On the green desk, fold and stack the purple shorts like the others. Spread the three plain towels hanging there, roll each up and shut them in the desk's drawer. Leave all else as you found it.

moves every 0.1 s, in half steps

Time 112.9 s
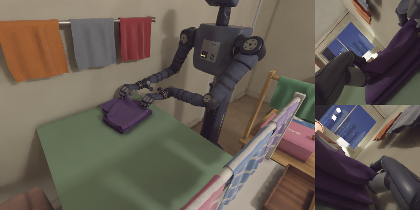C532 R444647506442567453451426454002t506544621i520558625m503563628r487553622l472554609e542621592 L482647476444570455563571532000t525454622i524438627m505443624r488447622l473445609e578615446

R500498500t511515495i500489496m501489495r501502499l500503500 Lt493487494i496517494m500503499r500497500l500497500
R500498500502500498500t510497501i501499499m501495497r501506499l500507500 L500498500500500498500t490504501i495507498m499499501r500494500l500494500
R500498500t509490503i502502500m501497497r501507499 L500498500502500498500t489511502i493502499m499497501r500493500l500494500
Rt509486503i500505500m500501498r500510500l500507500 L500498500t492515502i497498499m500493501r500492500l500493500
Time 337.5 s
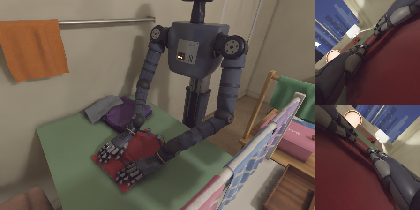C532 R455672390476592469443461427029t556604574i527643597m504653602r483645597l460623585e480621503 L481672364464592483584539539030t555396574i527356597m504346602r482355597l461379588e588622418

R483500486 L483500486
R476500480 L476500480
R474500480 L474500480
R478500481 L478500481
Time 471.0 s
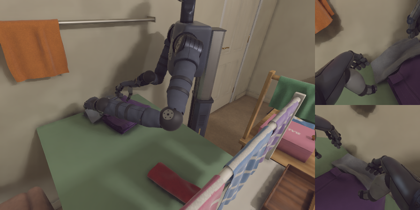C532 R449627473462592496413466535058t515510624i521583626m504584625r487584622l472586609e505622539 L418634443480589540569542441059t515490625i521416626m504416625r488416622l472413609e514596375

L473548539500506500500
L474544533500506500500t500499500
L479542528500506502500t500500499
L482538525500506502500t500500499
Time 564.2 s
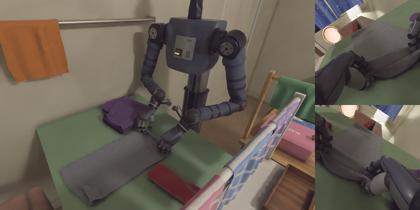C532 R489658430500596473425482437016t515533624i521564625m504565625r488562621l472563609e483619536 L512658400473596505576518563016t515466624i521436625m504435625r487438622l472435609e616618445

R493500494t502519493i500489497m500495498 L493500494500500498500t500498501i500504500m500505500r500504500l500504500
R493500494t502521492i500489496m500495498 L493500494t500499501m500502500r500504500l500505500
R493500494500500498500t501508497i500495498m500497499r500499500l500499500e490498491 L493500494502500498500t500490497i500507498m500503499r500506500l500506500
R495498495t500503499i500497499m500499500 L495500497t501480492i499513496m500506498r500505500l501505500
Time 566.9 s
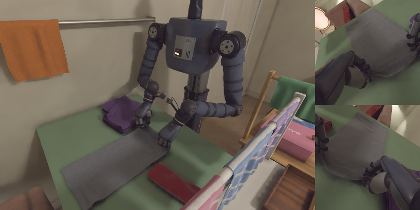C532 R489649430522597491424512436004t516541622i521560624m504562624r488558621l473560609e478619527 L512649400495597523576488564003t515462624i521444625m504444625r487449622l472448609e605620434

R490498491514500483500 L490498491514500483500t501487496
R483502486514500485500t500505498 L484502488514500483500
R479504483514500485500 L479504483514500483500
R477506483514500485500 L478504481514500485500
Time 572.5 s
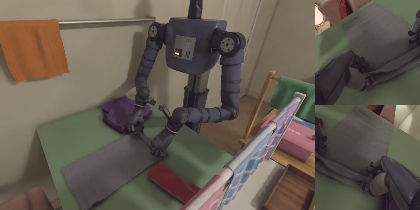C532 R479655423524597493424515436018t515530624i521563625m504562625r488563621l473564609e474618522 L505655393498597525576486563017t515470624i521437625m504437625r488437621l472435609e597619426

R493502494489502514500m500502500r500501500 L491500494491500512500m500499500
R493502494489500514500t500499500i500502500m500502500r500502500l500502500 L493502494489500512500t500502500i500498500m500498500r500498500l500498500
R493500494489500512500i500501500 L493502494489500514500m500499500
R495500495489500512500i500502500m500502500r500502500l500502500 L493500496489500514500t500502500i500498500m500498500r500498500l500498500
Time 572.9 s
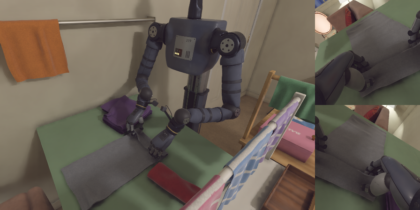C532 R477655422515598485423502436021t515529624i521565625m504564625r488565621l473567609e476618524 L503655391488598517577498564021t515471624i521435625m504435625r488435621l472433609e600619429

R495500495489500512500t500499500i500501500 L497500497489498512500
R497502497489500514500t500497500i500503500m500503500r500503500l500503500 L497502497489500514500t500503500i500497500m500497500r500497500l500497500
R498502498488500516500 L497502497488500516500
R498502498486500517500t500496500i500504500m500504500r500504500l500504500 L498502498486500517500t500504500i500496500m500496500r500496500l500496500
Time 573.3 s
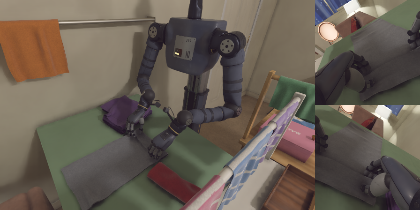C532 R476655420504597476424487437026t515526624i521568625m504568625r488568621l472570609e477619527 L501655390477597508576513564026t515474624i521432625m504432625r488432622l472430609e604620432

R498502500484500517500 L498502500486500517500
R500502500489500514500 L500502500489500514500
hold
hold
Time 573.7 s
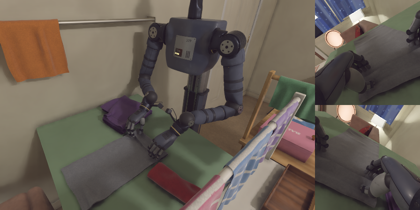C532 R476655420496595470425477438031t515524624i521570625m504570625r488571621l472572609e479619530 L501655390469595502575523562031t515476624i521430625m504430625r488429622l472428609e607620436

hold
hold
hold
R496502499506500493500e486496491 L496502499506500493500
R495506497512500484500t500499500m500501500l500501500 L495504497512500484500t500502501l500499500
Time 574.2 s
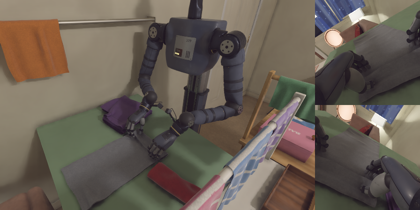C532 R476656420498596472425480437031t515524624i521570625m504570625r488571621l472572609e478619529 L501656389471596503575520563031t515476624i521430625m504430625r488429622l472428609e606620435

R493506494515500481500 L495506495517500481500
R495506497517500481500 L495506495517500481500
R497502497517500481500t500499500 L497504497515500481500
R498502498514500483500t500496500i500503500m500502500r500503500l500503500 L498502500514500483500t500504500i500497500m500497500r500497500l500497500
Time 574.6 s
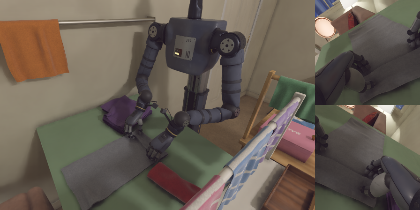C532 R475657420512598483423499436032t515523624i521570625m504571625r488571621l472573609e475618524 L501657389486598515577502564032t515477625i521430625m504430625r488429622l472427609e599620429

R498502498509500490500 L498500500509500490500
R500500500t500495500i500504500m500504500r500504500l500504500 Lt500505500i500497500m500497500r500497500l500497500
Rt500495500i500503500m500504500r500504500l500503500 L502500500t501505499i500497500m500496500r500497500l500497500
R502500502t500495500i500504500m500506500r500506500l500504500 Lt501506499i500497500m500495500r500496500l500497500
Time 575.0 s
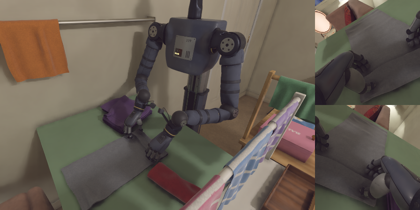C532 R475657420517598487423505436041t515518624i521574625m504574625r488575621l472577609e475618522 L501657389490598518577495564041t515482625i521426625m504426625r488426622l472423609e597619427

R502500502t500497500m500506500r500506500 L502500502i500496500m500494500r500496500l500496500
R503500503t500497500i500504500l500504500 L502500502t499503500i500496500m500495500r500495500l500496500
R503500503i500503500 L503500503i500496500
R503500503t500496500i500504500m500503500r500503500l500504500 L505500503t499503500i500495500m500495500r500495500l500496500
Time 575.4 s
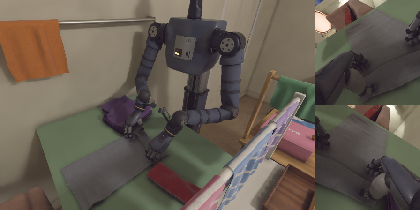C532 R476657420517598487423505436049t515515624i521579625m504580625r488580621l472582609e475618523 L501657390490598518577496564051t515486624i521421625m504420625r488420621l472419609e598619428

R505500503500500502500i500503500 L505500503500500502500
R505500505t500496500i500504500m500503500r500503500l500503500 L505500503t500503500i500497500m500496500r500496500l500496500
R505500505t500496500i500504500m500503500r500503500l500503500 L505500505t500503500i500497500m500496500r500497500
R505500505m500503500r500503500l500503500 L505500505t500504500i500497500r500497500l500497500
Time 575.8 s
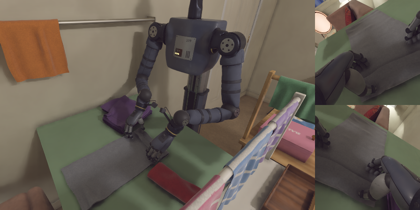C532 R477657421516598487423504436058t515511624i521583625m504583625r488584621l472586609e476618524 L502657390489598518577497564058t515489624i521417625m504416625r488416621l472414609e599619429

R507500506t500496500i500504500m500504500r500504500l500503500 L507500506t500504500i500496500m500497500r500497500l501500500
R507500506l501502500 L507500506l501499500
R505500503 L505500503
hold
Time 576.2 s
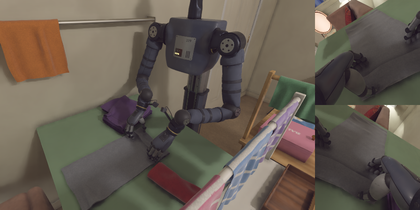C532 R478657422516598487423504436065t515507624i521587625m504587625r488587621l473589609e476618525 L504657392489598518577496564065t515493624i521413625m504413625r488413621l473412609e601619429

Ll500498500
hold
R500496500 L500498500
R500484502498498502500 L500484502
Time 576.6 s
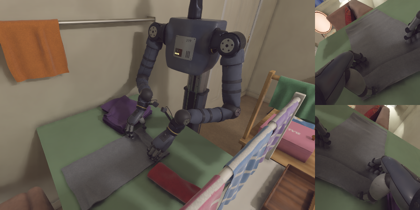C532 R478656422516598486423503436065t515507624i521587625m504587625r488587621l473589609e476618524 L504656392490598518577496564065t515493624i521413625m504413625r488413621l473410609e601619429

R497470503i500499500m500499500 L497470503498500502500i500501500m500501500l500501500
R497468503498500502500 L497468503497500503500
R496472501e489496495 L496472501
R491478494500500502500t500501500 L489478493500500502500
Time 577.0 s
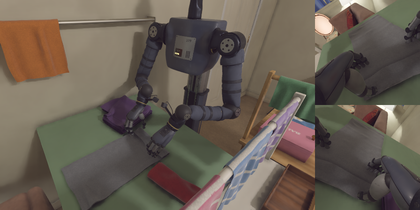C532 R477650423514598485423501436065t515507624i521586625m504587625r488587621l473589609e474618525 L503650392488598517577499564065t515493624i521414625m504413625r488413621l473411609e601619429

R483482484497500503500r500499500l500499500 L480482487497500503500t500499500m500501500r500501500
R470484471497500503500m500499500l499501500 L467486476497500503500l500501500
R456486461497500503500t500501500m500500501l500499500 L455484465497500503500i500501500
R445488453497500503500i500499500m500499500r500499500l500499500 L443486454
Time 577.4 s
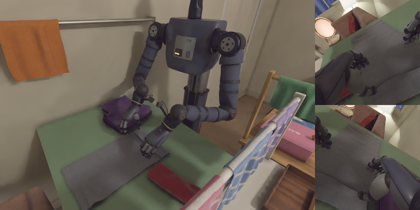C532 R469646416512598483423498436064t515508624i521586625m504586625r488587621l473588609e472616520 L494646385485598515577502564063t515492624i521414625m504414625r488414621l473412609e594619425

R438488447m500499500l500499500 L436490448498500502500
R435490442497500503500e470480452 L434490446497500503500
R435492444t500501500r500499500l500499500 L434492446497500505500t500499500i500501500m500501500r500501500l500501500e442478456
R438492447497500503500i500499500m500499500l500499500 L438492449e452472450
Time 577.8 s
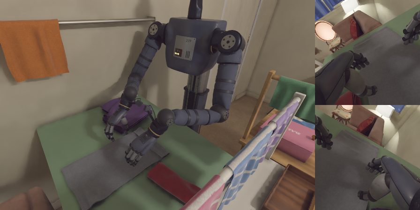C532 R455644403510598482424496436062t515508624i521585625m504585625r488586621l473587609e465612509 L479644373483598513577504564062t515492624i521415625m504415625r488414621l473413609e580615416

R444496450495500503500 L441496452497500503500e459468447
R445502455 L445502455497500503500e460466452
R447506455 L447506453e457462455
R445512455500502502500 L445512453498498502500e448462466
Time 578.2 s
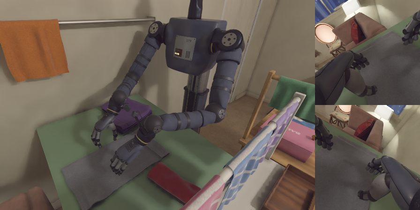C532 R442645392509598480424494436061t515508624i521585625m504585625r488585621l472587609e462608500 L467645363482598512577506564062t515492624i521415625m504415625r488415621l473413609e569607405

R443520454 L445520453
R448522457498500502500 L448524457
R455524463 L453524463
R465526472 L467526472498500502500
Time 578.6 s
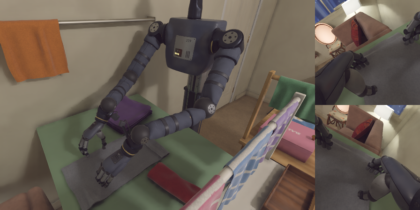C532 R431650383508598480424493436061t515508624i521585625m504585625r488585621l472587609e461602490 L456650353482598512577507564062t515492624i521415625m504415625r488415621l473413609e555599401

R477526483t500502500i500499500 L479526483t500499500
R490526491t500501500 L490526491
R497526497t500501500r500499500l500499500 L497526497t500498500i500501500r500501500
R500522498m500499500 L498524500t500499500m500501500
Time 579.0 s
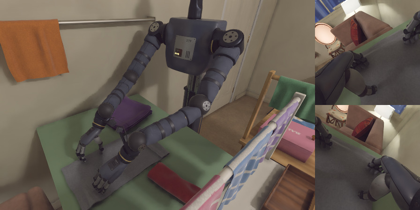C532 R429656381508598479424493436060t515509624i521584625m504585625r488585621l473586609e462600485 L453656352481598511577507564060t515490624i521416625m504415625r488415621l473413609e549595401

R500518500t500503500i500497500m500496500r500496500l500497500 L500520500500500500500t500497500i500504500m500504500r500504500l500503500
R500510502t500509500i500496500m500498500r500494500l500495500 Lt500491500i500505500m500502500r500506500l500506500
R500504500500500502500t500503500m500497500r500497500l500497500 L500504500500500502500t501477497i500511499m500505499
Rt500505500i500497500r500495500l500495500 Lt502465493i499517498m500509499r500505500l500504500
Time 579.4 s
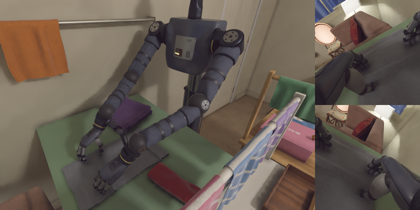C532 R429658381508597479424492436052t515513624i521580625m504582625r488580621l473582609e462600485 L453658352481597511577508564039t516476623i521425625m504420625r488421621l473419609e548594401

R498504500500500502500t501518497i499490499m500493499r500495500l500495500 L498506498498500502500t503467490i499518497m500512498r500505500l500505500
R498504500497500503500t502532493i499483497m500490498r500495500 Lt502479493i500514497m500511498r500508500l500508500
Rt502534490i499481496m500488498r500495500l500496500 L500502500498500502500t500494498m500508499r500509500l500509500
Rt502524491i500485496m500488498r500492500l500493500 Lt499506504i500500501m500503501r500505500l500505500
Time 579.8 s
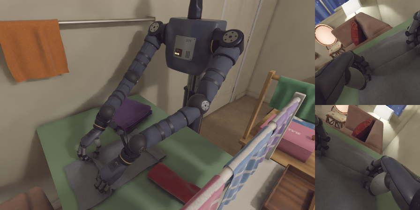C532 R429658381506597478424490436006t517545617i520562622m504570623r488574621l472576609e463601485 L453658351479597509576510564001t518452616i521440622m504432623r488429622l473428609e548595402

R500500502500500502500t501509497i500491498m500491499r500490500l500491500 L502500500500500502500t498516507i500495503m500500502l500501500
R500500500497500503500t500500502i500495500m500495500r500491500l500492500 L502500500499500504500t498523507i500490503m500498502l500498500
R500502500t499497503i500496501m500498501r500493500l500493500 L500502500t498517505i500495502m500501501r500503500l500501500
R500502500498500502500t499496503m500498501r500494500l500495500 L500502500498500502500t498513503m500501501
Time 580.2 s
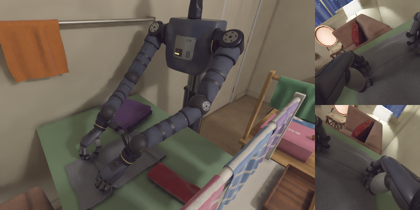C532 R429658381504597476424488436004t517543620i520561624m504564624r488564622l472565609e463602486 L453658351477597508576512564023t516470623i521432625m504432625r488431622l473429609e549596402

Rm500498501r500495500l500495500 Lt498505502i500503500m500503501r500504500l500504500
R498502500500500502500t499498501r500495500l500496500 L500504498500500502500t499496500i500504499m500501500r500506500l500506500
R500502500500502502500t499497501i500499500 L500506498500500502500t501481495i500510497m500505498l500506500
Rt499495502i500500501r500497500l500498500 Lt502471489i500514495m500507497r500504500l500505500
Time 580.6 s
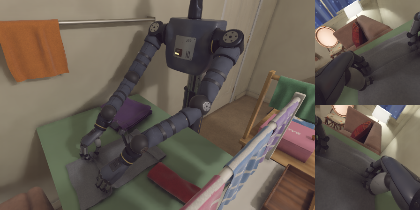C532 R428658381503597476424486437006t516539622i520559624m504562624r488560622l472561609e463602486 L453658351476597508576514563007t516460622i521440624m504436624r488437622l473435609e550596402

Rt499495502i500501501 Lt501481493i500510497r500503500l500503500
Rt499495502m500500501r500497500l500499500 Lt500496499i500503500m500503500r500503500l500503500
R500502500l500499500 Lt500505503i500500501m500500501r500503500
Rr500497499l500498500 Lt500507503r500504500l500503500
Lt499507503i500500501l500503500
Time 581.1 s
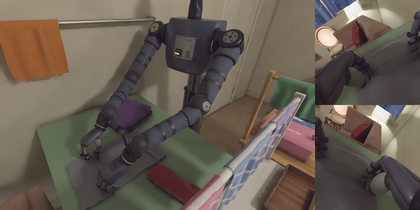C532 R428658381503597475424486437010t515535623i520560625m504561625r488558622l472559609e463602486 L453658351476597507576514563000t516454620i521442624m504440624r488440622l472439609e550597402

Lt499507503r500503500
Rr500498500 Lt499507503i500499501m500499501
Lm500500501r500502500l500501500
L502502500l500501500
R500500500500500498500t501506498i500496499m500498499 L500494500503500497500t499506502i500499500m500499500r499500500l500499500
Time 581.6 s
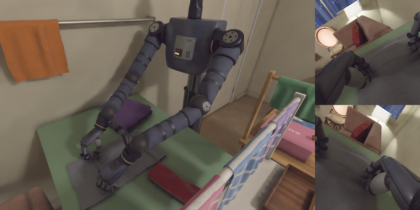C532 R428658381503597475424486437010t515535623i520560625m504561625r488557622l472558609e463602486 L453658351476597507576514563003t516458622i521441625m504440625r488443622l472442609e550597402

R500498500503500497500t502515494i500491497m500495498 L497484497506500493500t499508502i500498500m500499500r500497500l500496500
R500498500505500495500t503523490i500487495m500493497 L495478497506500491500t499510501i500496500m500497500r500494500l500493500
R500496500503500495500 L497480497506500491500t500506501m500499501
R500496500503500497500t502519492 L498488500505500495500t500507500i500494500m500495500r500493500l500493500
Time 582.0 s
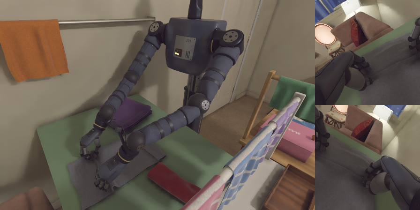C532 R429657381506597478424490436002t516541622i521557624m504558624r488556622l472558609e463601485 L453654351482598512577506564015t515468624i521438625m504437625r488438622l472436609e547593401

R500498500t502519492i499489496m500495499r500499500l500499500 Lt500504500i500497500m500498500r500496500l500497500
Rt502520492i499488496 L500500500500500498500t500507500i500494500m500494500r500493500l500494500
Rt502520491i499487495m500494498r500498500l500498500 Lt500503500i500498500m500497500r500497500l500497500
Rt502521491i499486495m501493498r500498500 L500500500t500507500i500493500m500493500r500493500l500493500
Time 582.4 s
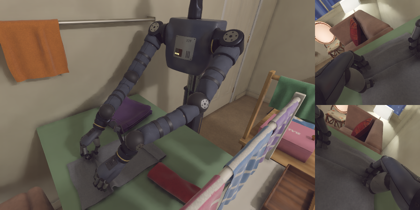C532 R429657381506598479423491436001t516541622i521558625m504558624r488555622l472557609e463601485 L452654351483598513577505564027t515474624i521432625m504432625r488431622l472430609e546592400

Rr500498500l501498500 L500502500502500498500t500503500i500498500m500498500r500498500l500498500
Ri499485495r500498500 L502502500t500508500i500493500m500493500r500493500l500493500
Rt502522490m500493497l500498500 L500502502t500503500i500498500m500497500r500498500l500498500
Ri499485494m500492497r500498500 Lt500508500i500492500m500492500r500492499l500492500
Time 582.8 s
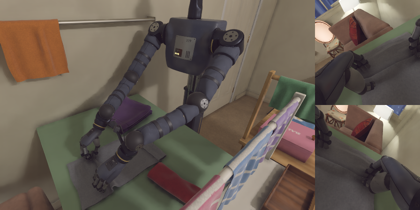C532 R429657381506598479423491436001t516541623i521557625m504557625r488553622l473554609e463601485 L453654351484598514577503564040t515481624i521426625m504426625r488425622l472423609e546592400

Rt502523489i499485494 L500502500t500502500i500498500m500498500r500498499l500498500
Ri499484494l500499500 L500508500t500504500i500496500m500496500r500496500l500496500
L500514500498500502500t500501500i500499500m500499500r500499500l500499500
L498516498
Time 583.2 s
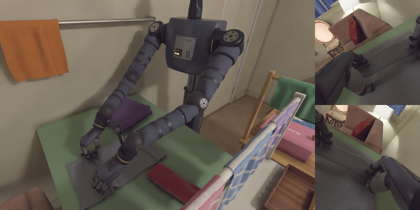C532 R429657381506597479423491436001t516541623i520556625m504556625r488551622l472553609e463601485 L452656351484598513577504564048t515484624i521422625m504421625r488421622l472419609e545592401

Rt502524489r500499500 L498516498497500503500t500497500i500502500m500503500r500503500l500502500
Rm500492497l500499500 L498508500t501494500i500503500m500502500r500506500l500506500
L502504502498500502500t502483497i500508499m500504499
L502504500497500503500t502473494i499513498m500507498r500504500l500504500
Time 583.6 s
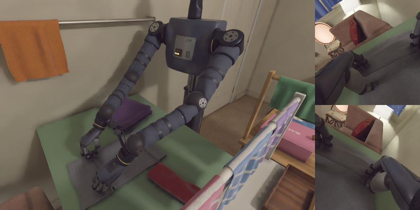C532 R429657381506597479423491436000t516541623i520556626m503556625r488551622l472552609e463601485 L452658351482598511577507564038t515478624i521426625m504424625r488426622l472424609e545592401

Rt503525488i500484493r500499499 L502502500t502474492i499514497m500508498r500504500l500504500
L502500500500500502500t501482495i500511498m500508499r500505500l500505500
L502500502498500502500t501490497i500508498m501507499r500507500l500506500
L503500503497500503500i500507499m501506500r500506500l500506500
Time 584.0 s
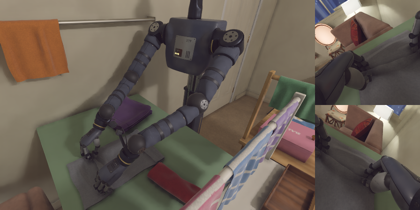C532 R429657381506598479423491436000t517540623i522556625m503556625r488550621l472552609e463601485 L452658351480597510577509564004t517455618i521438623m504434623r488431622l472430609e547594402

Lt500493498i500508499m500505500r500506500l501505500
L503500503500500502500t500492498i500509498m500505500r500505500l501505500
L503502503498500502500t500491497i500510497m500505499r500505500l500504500
L505502503498500502500t500489496i499511497m500505499r500505500l500504500
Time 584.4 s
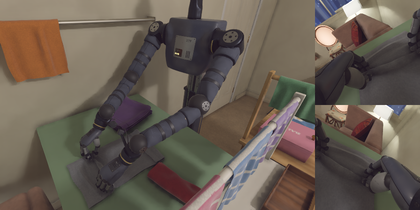C532 R429657381506597479423491436000t517540623i522556625m503556625r488550621l472552609e463601485 L453658351478597508576512563002t517455619i521438624m504438624r488437622l473436609e549596402

L505500503499500504500t500491496
L503500503t500493497i500510497r500503500l500502500
Lt500495499i500509498r500503499l500502500
Lt499500501i500506499m500502500
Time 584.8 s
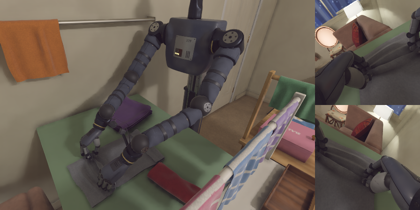C532 R429657381506597479423491436000t517540623i522556625m503556625r488550621l472552609e463601485 L454658352476597508576513563002t517456621i521439625m504439624r487441622l472440609e551598403

Lt499503501i500504499m500501500l500502500
Lt498504502r500503500l500502500
Lt498505502i500503499m500501500
Li500501500
Lt499504501m500500501
hold
